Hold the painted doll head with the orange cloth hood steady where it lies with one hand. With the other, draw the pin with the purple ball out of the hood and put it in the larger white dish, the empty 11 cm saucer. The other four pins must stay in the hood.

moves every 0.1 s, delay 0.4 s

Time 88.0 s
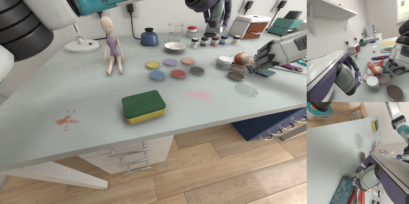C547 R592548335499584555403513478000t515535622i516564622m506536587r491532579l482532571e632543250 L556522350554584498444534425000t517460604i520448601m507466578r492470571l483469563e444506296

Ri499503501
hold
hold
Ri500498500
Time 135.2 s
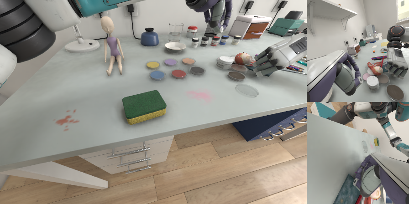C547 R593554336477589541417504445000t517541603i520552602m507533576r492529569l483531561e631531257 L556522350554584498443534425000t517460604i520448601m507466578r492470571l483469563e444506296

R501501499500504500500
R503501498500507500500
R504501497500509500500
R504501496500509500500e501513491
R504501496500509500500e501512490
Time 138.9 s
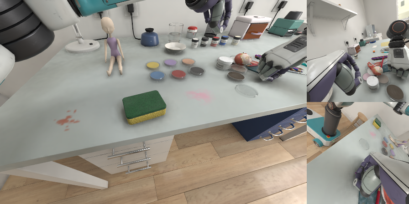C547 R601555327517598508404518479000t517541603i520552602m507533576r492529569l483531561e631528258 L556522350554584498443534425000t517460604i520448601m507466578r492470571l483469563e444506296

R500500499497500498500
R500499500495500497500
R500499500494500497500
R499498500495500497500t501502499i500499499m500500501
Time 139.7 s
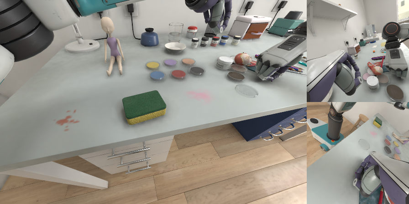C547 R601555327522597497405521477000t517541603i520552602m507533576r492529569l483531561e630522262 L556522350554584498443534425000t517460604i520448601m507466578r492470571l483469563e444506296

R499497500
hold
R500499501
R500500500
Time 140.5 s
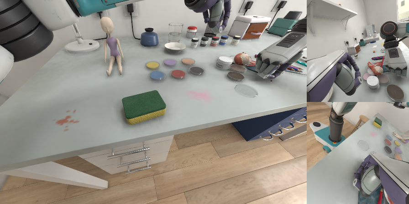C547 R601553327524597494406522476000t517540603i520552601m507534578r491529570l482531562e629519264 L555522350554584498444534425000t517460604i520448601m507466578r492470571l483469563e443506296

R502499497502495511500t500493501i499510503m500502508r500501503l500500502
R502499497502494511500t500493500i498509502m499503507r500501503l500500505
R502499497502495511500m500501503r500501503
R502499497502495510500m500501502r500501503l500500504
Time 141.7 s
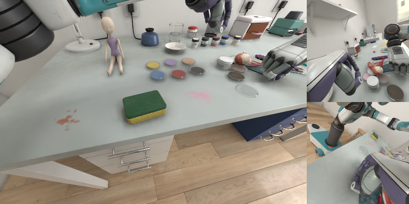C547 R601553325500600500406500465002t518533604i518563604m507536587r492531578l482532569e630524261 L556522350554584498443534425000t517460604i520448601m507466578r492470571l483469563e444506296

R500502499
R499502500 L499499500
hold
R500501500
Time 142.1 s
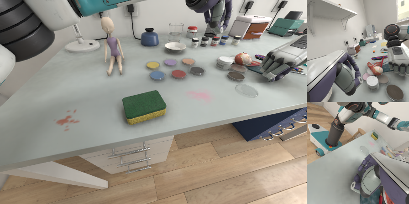C547 R601554325500600500406500465002t518533604i518563604m507536587r492531579l482532570e630524260 L556522350554584498443534425000t517460604i520448601m507466578r492470571l483469563e444506296

hold
Ri500501501
hold
Rt500501500i500500501
R500501500t500505500i500497500
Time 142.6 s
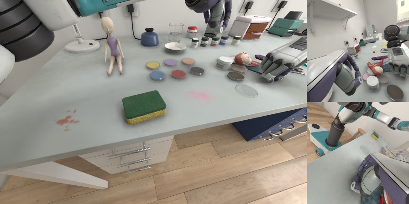C547 R601555325500600500406500465002t518533604i518562604m507536587r492531579l482532570e631525260 L556522350554584498443534425000t517460604i520448601m507466578r492470571l483469563e444506296

R500501500 L500499499
Ri500497500
Rt500502500i501496500
hold
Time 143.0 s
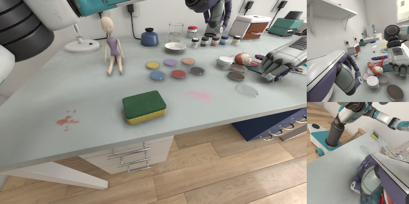C547 R601555325500600500406500465001t518533604i519562604m507536587r492531579l482532570e630525261 L556522350554584498443534425000t517460604i520448601m507466578r492470571l483469563e444506296

Rt500502501i501496500
Rt500502500i500496499
Rt500502500
Rt500502500
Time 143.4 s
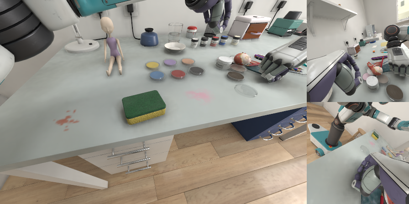C547 R601555325500600500406500465000t518538604i519558603m507536587r492531579l482532570e630524261 L556522350554584498443534425000t517460604i520448601m507466578r492470571l483469563e444506296

R500500500t500498500
Rt500500499i500497498m500499498r500499497l501500499
Rt500501499m500498496r500499496l501499496
Rm500498496
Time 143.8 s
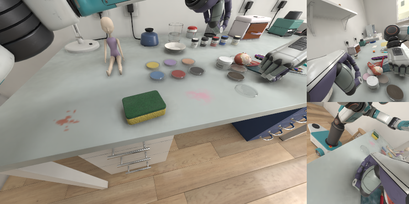C547 R601555325500600500406500465000t518540603i520554603m507536587r492531579l482532570e630525261 L556522350554584498443534425000t517460604i520448601m507466578r492470571l483469563e444506296

R500499500i500498499m500498496r500499496l501499496
R500498500t500502499m500498496r500499496l501499496
R500496499m500498496r500499496
R500496499i500497498m500499496r500499496l501500497
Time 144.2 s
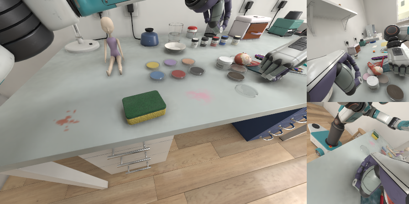C547 R601555325500600500406500465000t518540603i520553602m507535584r492531576l482532568e630524261 L556522350554584498443534425000t517460604i520448601m507466578r492470571l483469563e443506296

R500496499
R501495499m500500497r500500497
R500495500
R500496500
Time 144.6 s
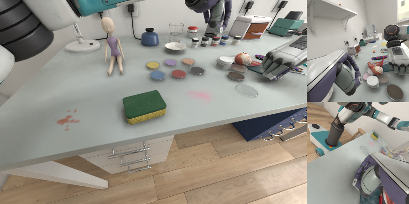C547 R601554325500600500406500465000t518540603i520553602m507533580r492529572l483530563e630524261 L556522350554584498443534425000t517460604i520448601m507466578r492470571l483469563e443506296

Rt500503499m500500498r500500497
hold
R499499500
hold
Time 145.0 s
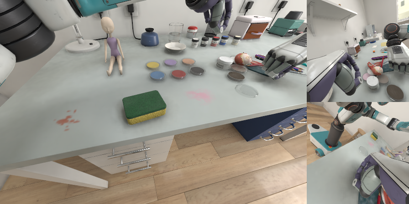C547 R601553325500600500406500465000t518540603i520553602m507533577r492529570l483531561e630524261 L556522350554584498443534425000t517460604i520448601m507466578r492470571l483469563e444506296

R499498499 L497499499i500501500
R497495499500502500500 L488495497500497500500t500505504i498494505m499500502r500500501l500500502
R494489499500505500500 L477490494500494500500t498518509i497482509m499499506r500499503l500499504
R487483498500509500500 L466485491501492500500t497528509i495469511m499498508r499498507l499498505e467481488
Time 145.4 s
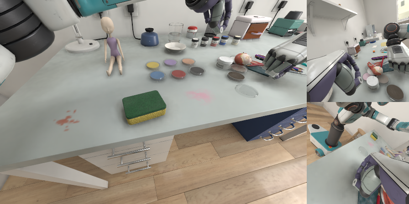C547 R601552325500600500406500465000t517540603i520553602m507533575r492529569l483531561e630523261 L556522350554584498443534425000t517460604i520448601m507466578r492470571l483469563e444506296

R480481497500512500500 L459484490500491500500t497525507i496473508m500499503r500500505e462479484
R472484496500514500500 L456484489500490500500t499513501m500499503r500499503e460480481
R466489495500516500500 L456485488500489500500t500506500m500499502r500500501l501500503e463482479
R462495496500517501500 L455488490500489500500i500498500e463487478
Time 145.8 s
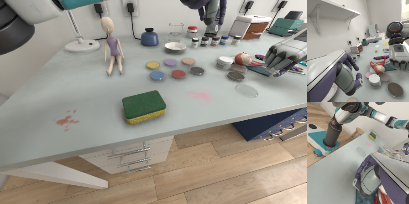C547 R599549325500600500405500470000t517540603i520553602m507533575r492529569l483531561e630523261 L549520348554584501448535422003t516469610i518438608m506466581r492470573l482469565e438503294

R461498498500516501500 L453490492499489500500e464492478
R461497501500516501500 L452490491499489501500e465495477
R462498504500517500500 L453490490500490501500l500500501e467496476
R465500512500517500500 L454493492500490501500e469496474
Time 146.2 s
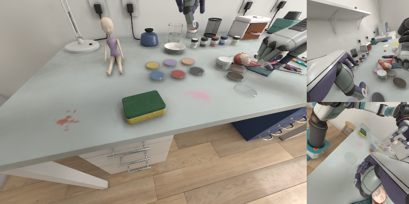C547 R586543324501600499400501492000t517540603i520553602m507533575r492529569l483531561e631525259 L530513344554584510461535415034t515489613i515416614m506464586r492469577l482467569e421494286

R468499518501516500500 L455491492500490500500e471496473
R472499524501516501500 L461493493500493500500
R476498529501517501500 L469494494500496500500
R480500533500517500500 L476496495499498501500
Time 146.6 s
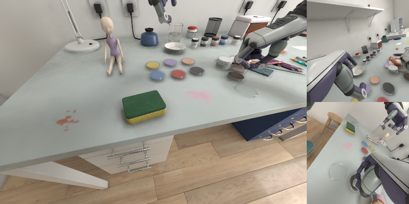C547 R569543325501600499401501517000t517540603i520553602m507533575r492529569l483531561e631525259 L509509341551584519476535410035t515490613i515415614m506464586r491469578l482468570e406492276

R481500534500516500500e487476520 L482497497
R484499536501516500500e486479520 L491497498
R487499537501517500500e484480521 L498499499500500500500
R489500538501517500500
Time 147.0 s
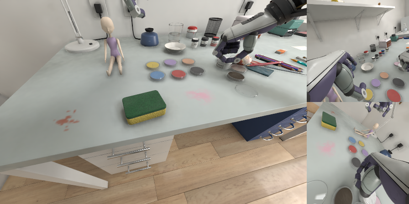C547 R557542336500600499409500541000t517540603i520553602m507533575r492529569l483531561e628515265 L493506338550583524485535408035t515490613i515415614m506464586r491469578l482468570e394492266

R490500538501517500500
R491500538501517500500
R491499538501516500500
R489499537500516500500
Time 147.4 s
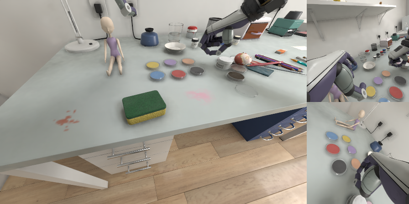C547 R550542351500600499422501562000t517540603i520553602m507533575r492529569l483531561e622505274 L489506337549584523485535407035t515490613i515415614m506464586r491469578l482468570e391493263

R486500536500517499500
R483501534501517499500
R479500533501516500500
R477501531501513500500 L500499500
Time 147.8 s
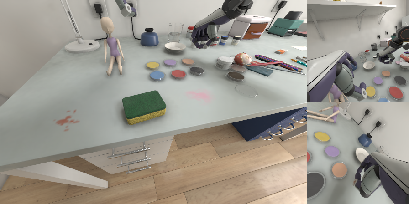C547 R546542368499600499439500579000t517540603i520553602m507533575r492529569l483531561e612496283 L489506338549584523485535407035t515490613i515415614m506464586r491469578l482468570e392493263

R476501528501509499500
R480500522
R484500517e481506515 L501499500
R489500512e489509511
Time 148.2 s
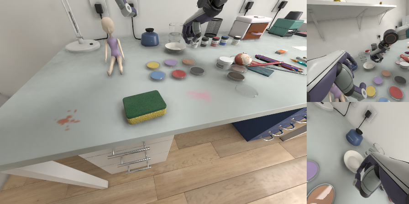C547 R538542382499600499460501592000t517540603i520553602m507533575r492529569l483531561e598489293 L489506338549584523485535407035t515490613i515415614m506464586r491469578l482468570e392493263

R492500508e494509508
R495498504e496503504 L499499498
R498499501e498500501
hold
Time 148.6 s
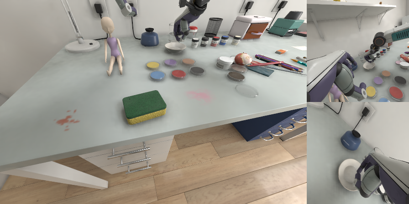C547 R529542391500600499465501594000t517540603i520553602m507533575r492529569l483531561e586488301 L489506338549584523485535407035t515490613i515415614m506464586r491469578l482468570e392493263

hold
R500504500 L500499500
R499509501
R498514503
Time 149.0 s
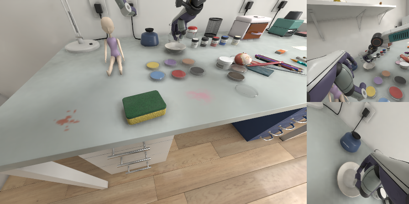C547 R528542393500600500465500594000t517540603i520553602m507533575r492529569l483531561e584490304 L489506337549584523485535407035t515490613i515415614m506464586r491469578l482468570e392493263

R498515503
R499514502
R500512501
R500509500
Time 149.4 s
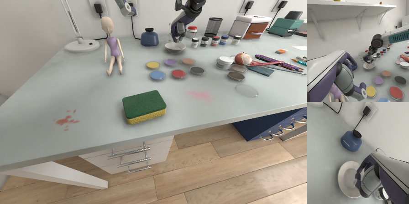C547 R527545394500600500465500594000t517540603i520553602m507533575r492529569l483531561e583491304 L489506338549584523485535407035t515490613i515415614m506464586r491469578l482468570e391493263

R500506499
R500503499
R500502500 L500499499
R499502500 L499500500
